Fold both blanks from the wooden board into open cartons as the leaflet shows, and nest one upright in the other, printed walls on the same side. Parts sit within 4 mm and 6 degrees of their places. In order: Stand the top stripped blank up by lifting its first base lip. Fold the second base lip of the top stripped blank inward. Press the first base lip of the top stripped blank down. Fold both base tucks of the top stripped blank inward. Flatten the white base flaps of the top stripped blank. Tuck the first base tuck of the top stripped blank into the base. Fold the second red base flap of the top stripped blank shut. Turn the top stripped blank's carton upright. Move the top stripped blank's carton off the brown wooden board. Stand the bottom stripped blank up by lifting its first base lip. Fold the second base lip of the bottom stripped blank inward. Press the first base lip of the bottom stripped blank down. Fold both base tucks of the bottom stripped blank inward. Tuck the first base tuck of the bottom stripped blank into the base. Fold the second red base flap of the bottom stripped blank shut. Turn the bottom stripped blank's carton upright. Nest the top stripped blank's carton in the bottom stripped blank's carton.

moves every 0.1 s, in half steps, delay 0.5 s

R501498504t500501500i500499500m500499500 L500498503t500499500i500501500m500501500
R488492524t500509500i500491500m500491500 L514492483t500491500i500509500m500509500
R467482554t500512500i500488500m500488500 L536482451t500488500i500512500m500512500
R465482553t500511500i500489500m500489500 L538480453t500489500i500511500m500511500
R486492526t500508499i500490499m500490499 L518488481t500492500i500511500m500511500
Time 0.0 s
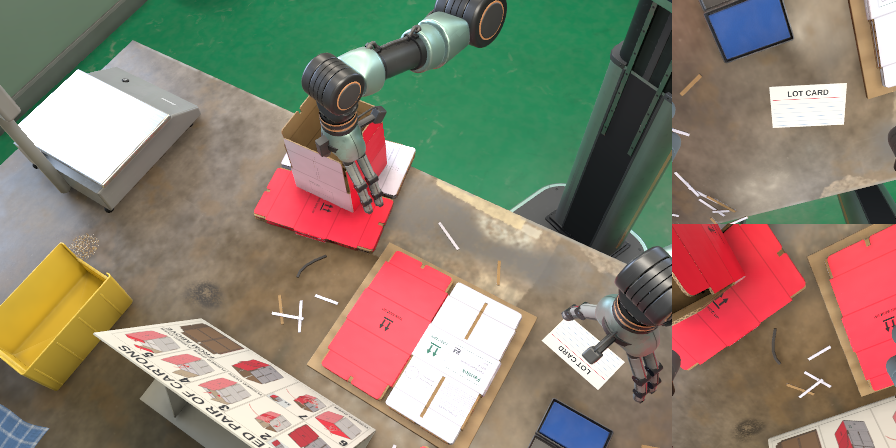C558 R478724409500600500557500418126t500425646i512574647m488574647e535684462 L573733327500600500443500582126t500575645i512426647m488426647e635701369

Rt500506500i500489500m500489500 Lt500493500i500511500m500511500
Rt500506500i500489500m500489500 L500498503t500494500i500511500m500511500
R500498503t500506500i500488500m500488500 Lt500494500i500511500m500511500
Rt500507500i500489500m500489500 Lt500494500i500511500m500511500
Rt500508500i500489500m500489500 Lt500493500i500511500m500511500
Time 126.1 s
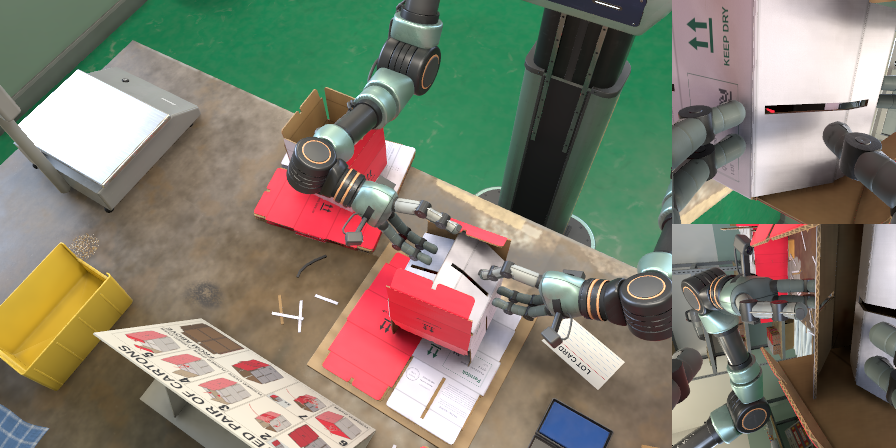C558 R514715369583533454471595515104t500439645i512560646m488559646e508711462 L536733356423549540456413523048t500533645i512468647m488468646e624714400

R506490501503498505500
R503490501
R503492501
R503492501
R504492502
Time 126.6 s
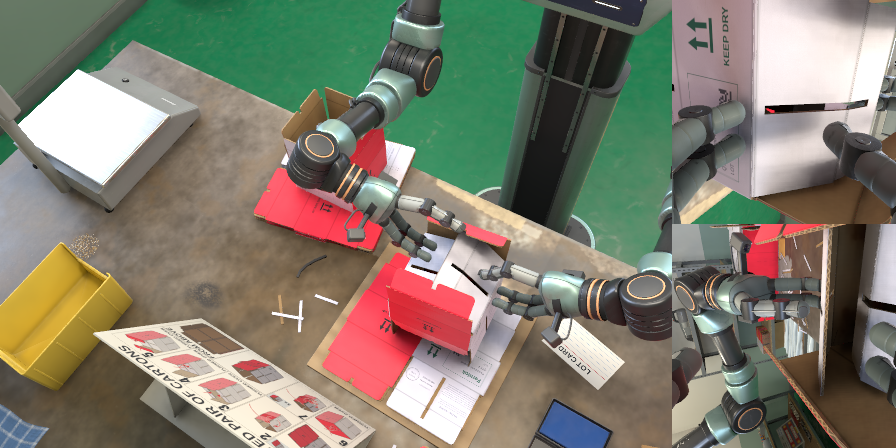C558 R514713369581538456466592518104t500439645i512560646m488560646e509710460 L536733356423549540456413523048t500533645i512468647m488468646e624714400

R504492502
R503494501
R503492501
R504492502
R504492502
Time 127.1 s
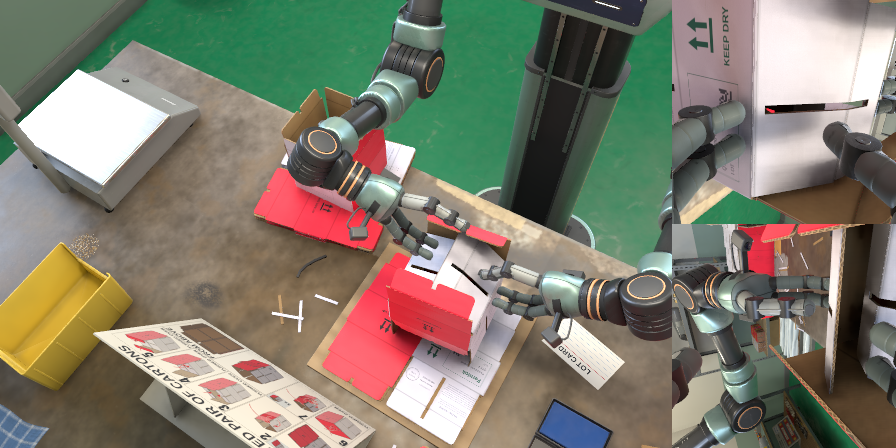C558 R515711369581540457464591519104t500439645i512560646m488560646e510709458 L536733356423549540456413523048t500533645i512468647m488468646e624714400

R501494502
R501494502
hold
R501496502
hold
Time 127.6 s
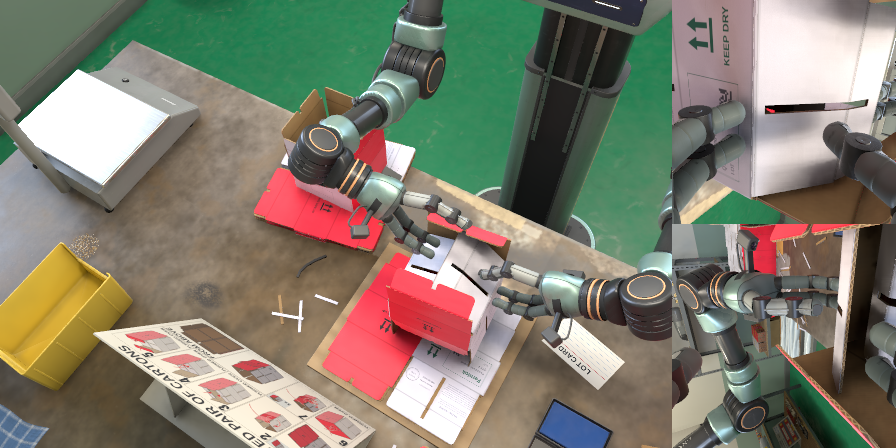C558 R516710369581540457464591519104t500439645i512560646m488560646e510709458 L536733356423549540456413523048t500533645i512468647m488468646e624714400

hold
R502498503
R504496502
R511486498 L498500504499500498500
R517476493 L496500505498500494500
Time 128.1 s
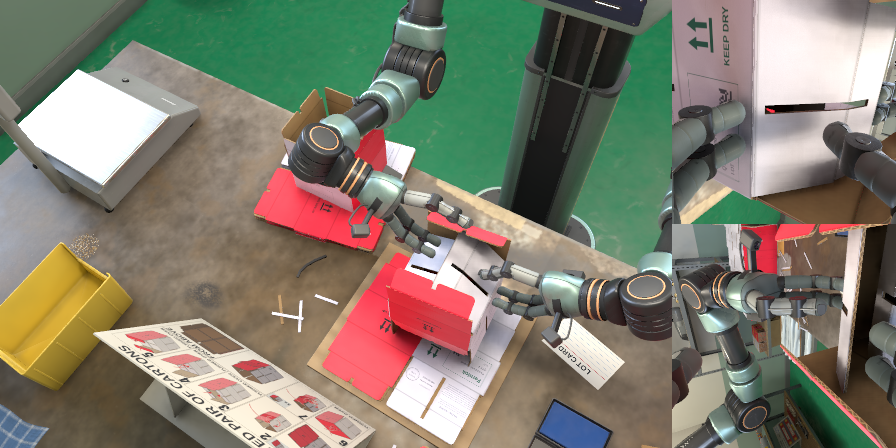C558 R516709368581540457464591519104t500439645i512560646m488560646e510709457 L536733356423549540456413523048t500533645i512468647m488468646e624714400

R517484493 L494498506498500494500
R513498494 L494498506497500495500
R508504497
R504502499
R504502502
R502502503
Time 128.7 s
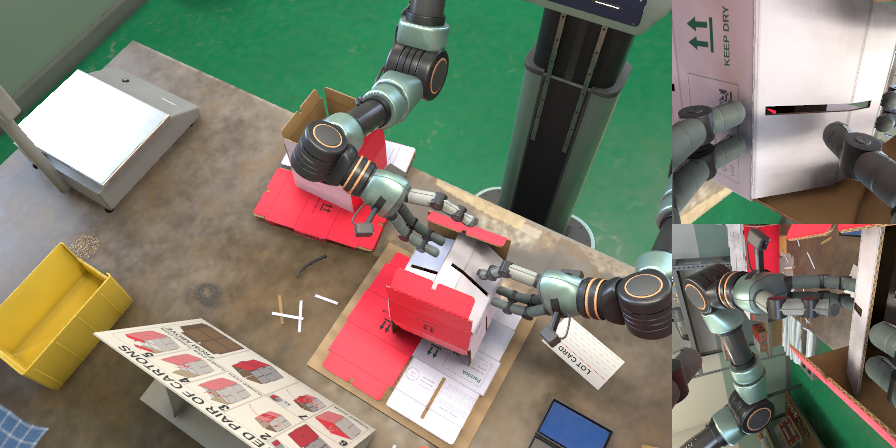C558 R518706368581540457464591519104t500439645i512560646m488560646e512709456 L536733356424551539454414523048t500533645i512468647m488468646e623714400

hold
R501502502
R499508503
R496512505
R494514506
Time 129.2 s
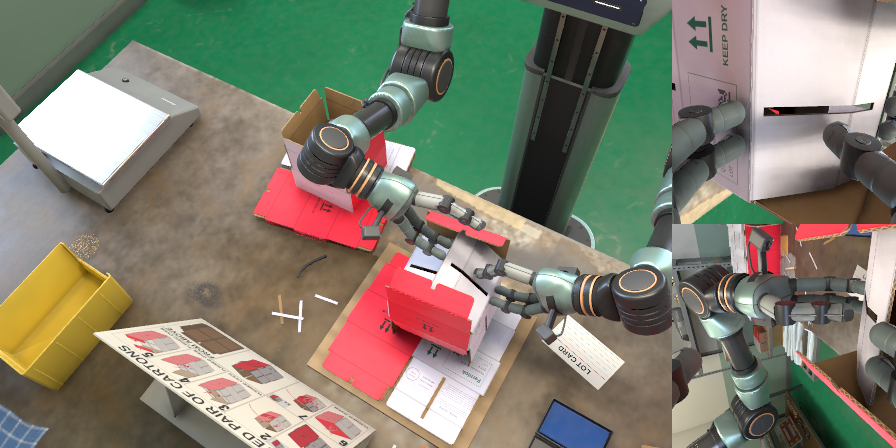C558 R520707366581540457464591519104t500439645i512560646m488560646e514709455 L535733357425554539452416525048t500533645i512468647m488468646e622715401

R496514505
R498514504
R499510503
R499504503
hold
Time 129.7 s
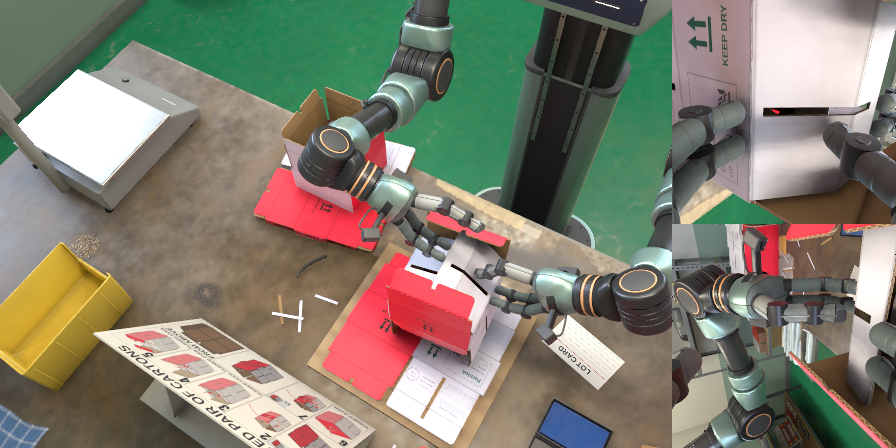C558 R520709366581541457464591519104t500439645i512560646m488560646e514709456 L535733357425554539452416525048t500533645i512468647m488468646e622715400

hold
R488502510 L501498502503500508500
R473506518501500502500 L503496501506500513500
R472512519504500507500
R473516518506500513500 L499498503502500503500
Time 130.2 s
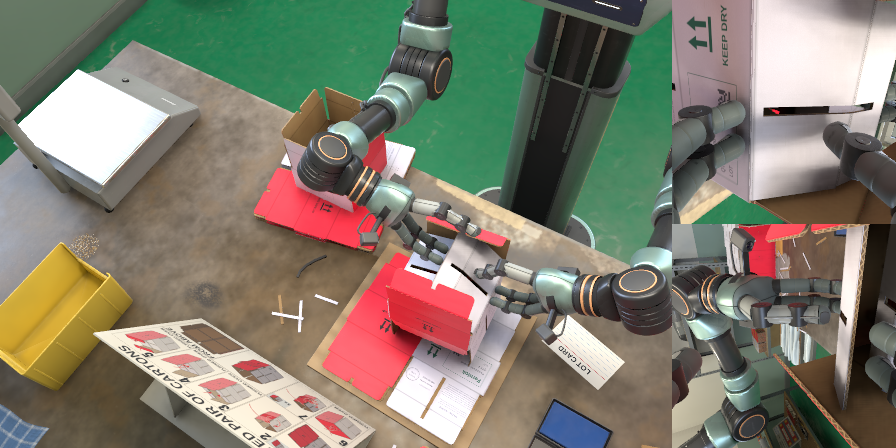C558 R519712367581540457464591519104t500439645i512560646m488560646e513709457 L535733357425554539452416525048t500533645i512468647m488468646e622715400

R475518521507502517500 L499498503
R479518523508502519500
R483522525510500519500
R487526520510500519500
R487530513509502518500
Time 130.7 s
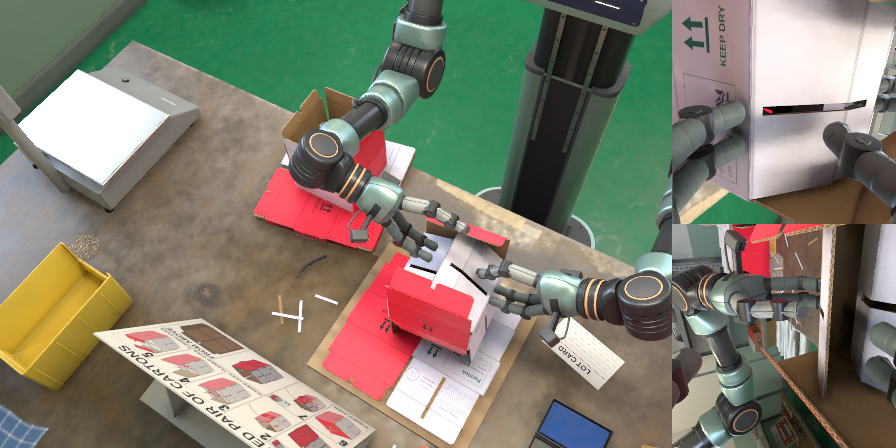C558 R514714369580543458462590520104t500439645i512560646m488560646e510710459 L535733357422548540457412522048t500533645i512468647m488468646e624714400

R488532508510502515500
R486532500510500515500 L501498502
R483528497507500514500
R489516498504500509500
hold
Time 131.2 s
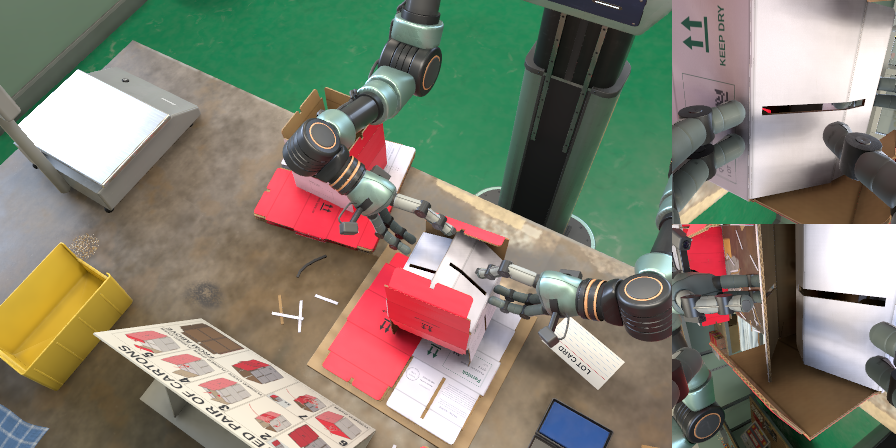C558 R508721375571559461447580528104t500439645i512560646m488560646e509710461 L535733357422547540458412522048t500533645i512468647m488468646e624714400

R501498502
hold
hold
R503500501
R504504499
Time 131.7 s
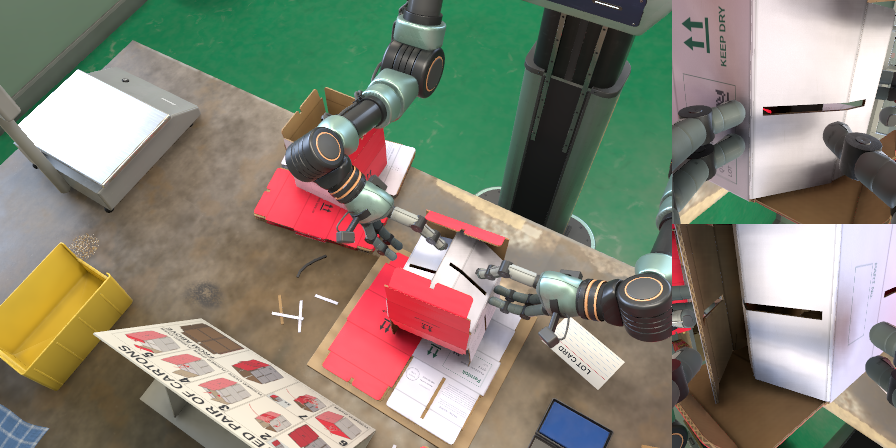C558 R504729375562570466438571533104t500439645i512560646m488560646e510710459 L535733357422547540458412522048t500533645i512468647m488468646e624714400

R506504498
R504502499
R503500501
R502500503
R502502503
R501502502
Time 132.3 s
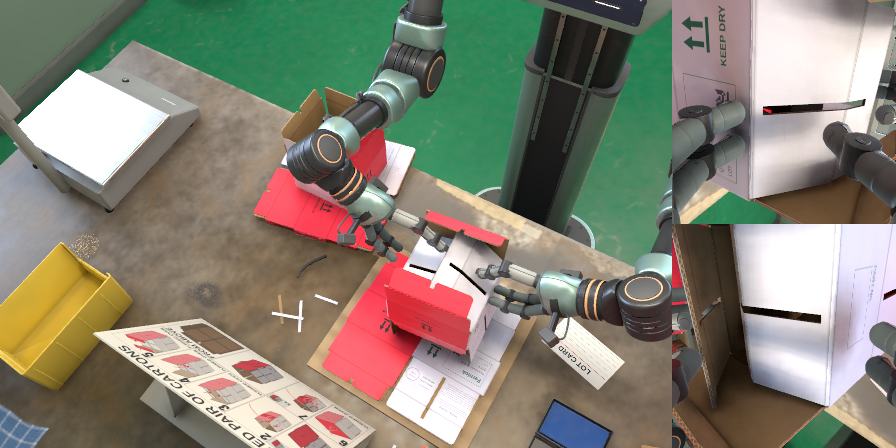C558 R505730374562570466438571533104t500439645i512560646m488560646e510710459 L535733357422547540458412522048t500533645i512468647m488468646e624714400

R503502501
R503502501
R503504501
hold
R502502503
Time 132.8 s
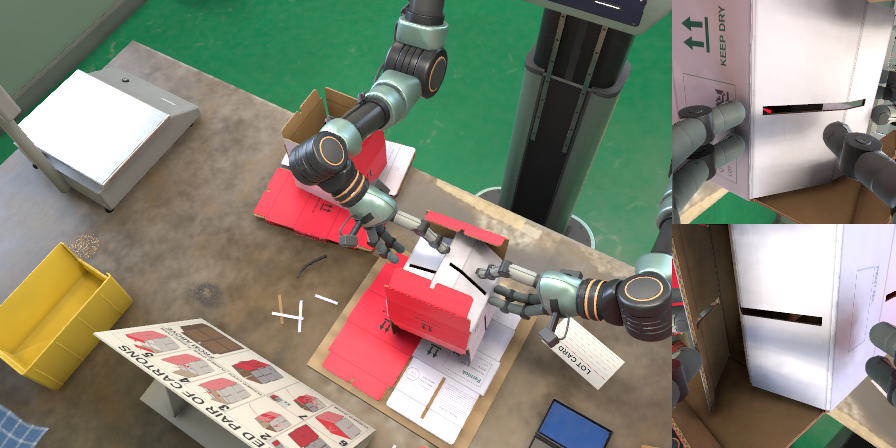C558 R506731374562570466438571533104t500439645i512560646m488560646e511710459 L535733357422547540458412522048t500533645i512468647m488468646e624714400

hold
R501498502
hold
hold
hold
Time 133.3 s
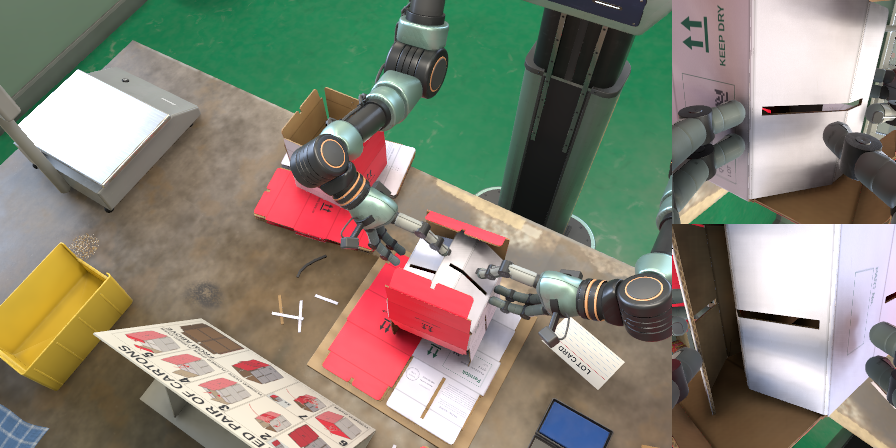C558 R506732374562570466438571533104t500439645i512560646m488560646e511710459 L535733357422547540458412522048t500533645i512468647m488468646e624714400

R494496506
R488494510
R488498510
R491502508
R494504506
R496504505
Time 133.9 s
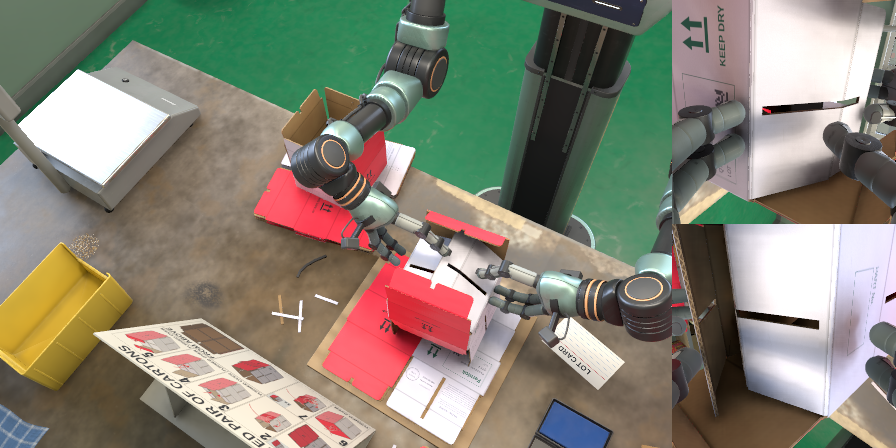C558 R506732374562570466438571533104t500439645i512560646m488560646e512710459 L535733357422547540458412522048t500533645i512468647m488468646e624714400

R499502503
hold
R501498502
hold
hold
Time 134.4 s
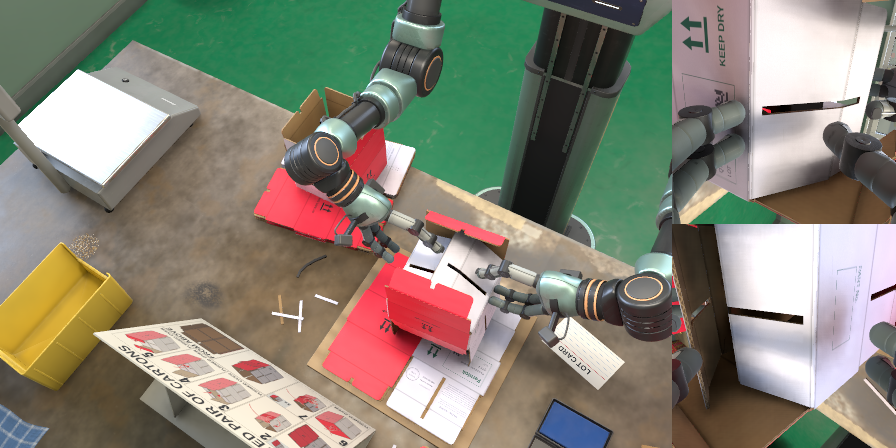C558 R503732375562570466438571533104t500439645i512560646m488560646e509710460 L535733357422547540458412522048t500533645i512468647m488468646e624714400

R503496501
R506494501501500502500
R507496500
R506498498
R504500499
R503500501
R504502502
hold
